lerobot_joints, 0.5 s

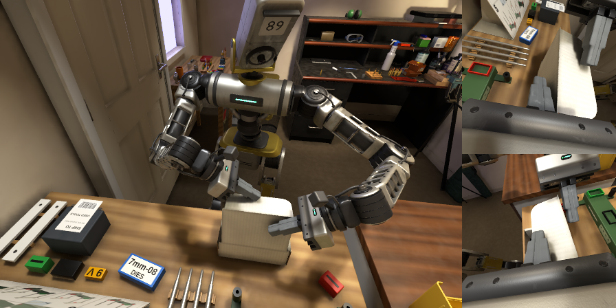R joints 56 5 -38 90 82 -86 144, 433 107 209, -14 81 -57, 99 17 0, 0. L joints 62 56 -54 92 -62 68 -55, 498 170 177, 14 -81 -57, -99 -16 0, 0. Torso joints 381. Base. Camera 826 149 641, -76 -21 -61, -28 96 2
{"right_j1.pos": 55.7, "right_j2.pos": 4.9, "right_j3.pos": -37.7, "right_j4.pos": 89.9, "right_j5.pos": 82.2, "right_j6.pos": -85.9, "right_j7.pos": 143.8, "right_grip.pos": 0, "left_j1.pos": 61.9, "left_j2.pos": 55.9, "left_j3.pos": -53.9, "left_j4.pos": 91.7, "left_j5.pos": -61.6, "left_j6.pos": 67.7, "left_j7.pos": -55.5, "left_grip.pos": 0, "t1.pos": 381.3, "forward.pos": 0.0, "left.pos": 0.0, "turn_left.pos": 0.0}

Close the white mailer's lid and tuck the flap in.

{"right_j1.pos": 54.6, "right_j2.pos": 5.4, "right_j3.pos": -38.2, "right_j4.pos": 91.7, "right_j5.pos": 81.0, "right_j6.pos": -85.2, "right_j7.pos": 144.2, "right_grip.pos": 0, "left_j1.pos": 61.8, "left_j2.pos": 55.8, "left_j3.pos": -54.1, "left_j4.pos": 93.2, "left_j5.pos": -62.3, "left_j6.pos": 66.5, "left_j7.pos": -54.0, "left_grip.pos": 0, "t1.pos": 381.0, "forward.pos": 0.0, "left.pos": 0.0, "turn_left.pos": 0.0}
